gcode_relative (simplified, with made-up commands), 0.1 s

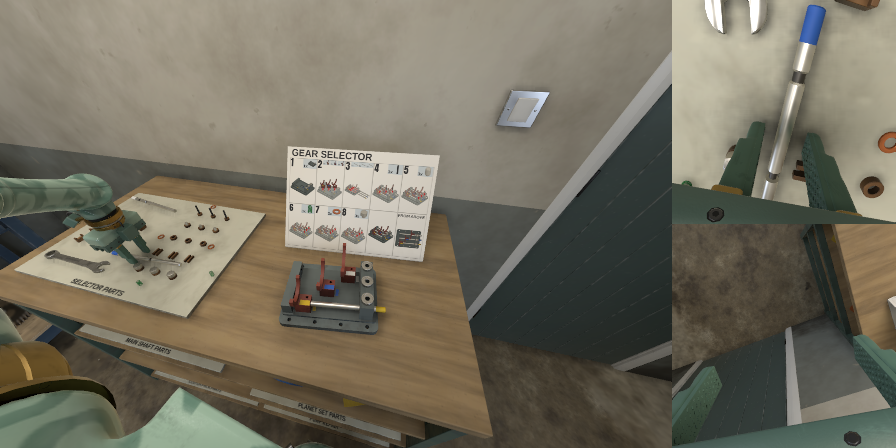R 516 -368 481, 0 0 -100, 0 100 0, 110. L 327 716 30, 0 0 -100, 99 17 0, 33. Base. Camera 137 31 525, 70 27 -66, 36 -93 0

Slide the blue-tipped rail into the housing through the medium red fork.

T2 G91 G1 X0.0 Y-0.1 Z-1.4
